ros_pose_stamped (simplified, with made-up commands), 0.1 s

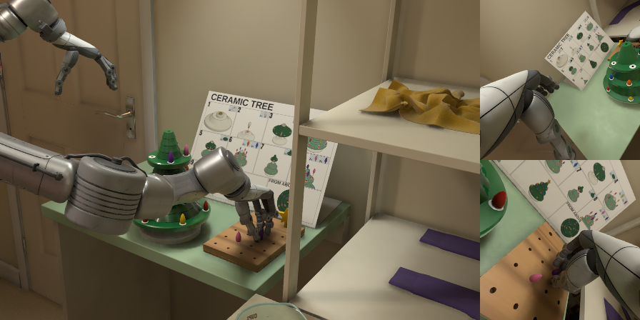R 777 -334 38, 18 -20 -96, 91 42 8, 18, tips 16 33 134, 26 68 136, 7 68 136, -11 43 71. L 539 94 316, 0 -1 -100, -100 2 0, 104, tips 8 17 129, 25 -119 131, 7 -120 132, -12 -121 128. Base. Camera 86 -1229 655, 54 76 -36, 82 -57 2
right_pose: {position: {x: 0.7774, y: -0.3341, z: 0.0382}, orientation: {x: 0.539, y: 0.831, z: -0.036, w: 0.132}}
right_gripper: {position: 0.0182}
right_thumb: {thumb_x: 0.0157, thumb_y: 0.0334, thumb_z: 0.1343}
right_index: {index_x: 0.0257, index_y: 0.0676, index_z: 0.1359}
right_middle: {middle_x: 0.0070, middle_y: 0.0680, middle_z: 0.1356}
right_ring: {ring_x: -0.0106, ring_y: 0.0434, ring_z: 0.0712}
left_pose: {position: {x: 0.5389, y: 0.0936, z: 0.3163}, orientation: {x: 0.701, y: -0.714, z: 0.002, w: 0.003}}
left_gripper: {position: 0.1037}
left_thumb: {thumb_x: 0.0079, thumb_y: 0.0174, thumb_z: 0.1293}
left_index: {index_x: 0.0250, index_y: -0.1193, index_z: 0.1313}
left_middle: {middle_x: 0.0069, middle_y: -0.1200, middle_z: 0.1315}
left_ring: {ring_x: -0.0117, ring_y: -0.1207, ring_z: 0.1277}
base: {forward: 0.0000, left: 0.0000, turn_left: 0.000}

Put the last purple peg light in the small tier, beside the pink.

right_pose: {position: {x: 0.7775, y: -0.3340, z: 0.0381}, orientation: {x: 0.539, y: 0.831, z: -0.036, w: 0.132}}
right_gripper: {position: 0.0076}
right_thumb: {thumb_x: 0.0167, thumb_y: 0.0381, thumb_z: 0.1343}
right_index: {index_x: 0.0257, index_y: 0.0612, index_z: 0.1359}
right_middle: {middle_x: 0.0070, middle_y: 0.0624, middle_z: 0.1356}
right_ring: {ring_x: -0.0106, ring_y: 0.0435, ring_z: 0.0709}
left_pose: {position: {x: 0.5391, y: 0.0934, z: 0.3162}, orientation: {x: 0.701, y: -0.714, z: 0.002, w: 0.004}}
left_thumb: {thumb_x: 0.0084, thumb_y: 0.0174, thumb_z: 0.1294}
left_ring: {ring_x: -0.0112, ring_y: -0.1205, ring_z: 0.1275}
base: {forward: 0.0000, left: 0.0001, turn_left: 0.000}
